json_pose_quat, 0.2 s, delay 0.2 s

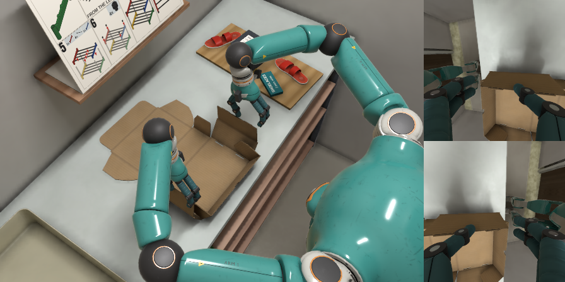R 468 -161 176, -23 0 -97, -97 -4 23, 66, tips 0 -42 146, 12 41 147, -12 41 147. L 485 173 178, -24 4 -97, 96 -11 -25, 66, tips 0 42 145, 12 -41 147, -12 -41 147. Base. Camera 121 565 1195, 32 -47 -82, -83 -56 0
{"right": {"position": [0.468, -0.161, 0.176], "rotation": [0.081, 0.715, -0.690, -0.083], "gripper": 0.066, "thumb": [0.000, -0.042, 0.146], "index": [0.012, 0.041, 0.147], "middle": [-0.012, 0.041, 0.147]}, "left": {"position": [0.485, 0.173, 0.178], "rotation": [0.096, -0.742, -0.658, 0.078], "gripper": 0.066, "thumb": [0.000, 0.042, 0.145], "index": [0.012, -0.041, 0.147], "middle": [-0.012, -0.041, 0.147]}, "base": [0.000, 0.000, 0.000]}

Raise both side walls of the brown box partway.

{"right": {"position": [0.470, -0.112, 0.177], "rotation": [0.084, 0.715, -0.689, -0.088], "thumb": [0.000, -0.043, 0.146]}, "left": {"position": [0.484, 0.123, 0.178], "rotation": [0.095, -0.743, -0.658, 0.079], "thumb": [0.000, 0.043, 0.145], "middle": [-0.012, -0.041, 0.146]}}
